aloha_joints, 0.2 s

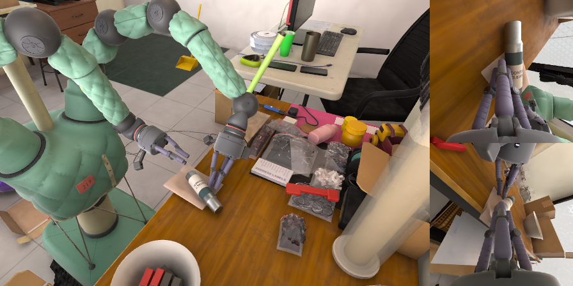R joints -50 33 51 97 54 -81 -110, 481 124 46, 98 -1 -18, 18 0 98, 14. L joints 10 34 24 71 30 58 -23, 603 108 22, 1 -72 -70, 8 -69 72, 12. Torso joints 42. Camera 846 -292 582, -39 65 -65, 85 52 0
[0.168, 0.599, 0.427, 1.237, 0.532, 1.012, -0.401, 0.12, -0.875, 0.584, 0.886, 1.688, 0.943, -1.420, -1.912, 0.14, 0.042]

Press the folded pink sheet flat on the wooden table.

[0.168, 0.600, 0.427, 1.236, 0.531, 1.012, -0.400, 0.12, -0.859, 0.647, 0.906, 1.644, 0.919, -1.443, -1.881, 0.14, 0.042]
